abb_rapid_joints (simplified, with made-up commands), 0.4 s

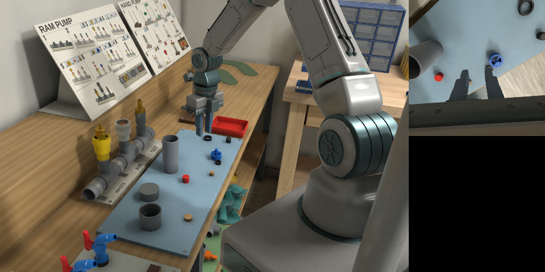R joints 20 40 17 105 -17 38 3, 562 -67 905, 0 0 -100, 5 -100 0, 26. Torso joints 563. Base. Camera -204 589 1433, 67 -57 -48, -64 -77 4
MoveAbsJ [20.3,39.9,16.6,104.5,-17.0,38.2,3.5], v10, fine, tool0;
g_MoveTo 25.6;
Set_torso [563.3];
Set_base [0.0,0.0,0.0];

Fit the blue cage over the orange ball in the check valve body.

MoveAbsJ [24.4,44.3,14.5,105.0,-18.8,33.1,-0.7], v200, fine, tool0;
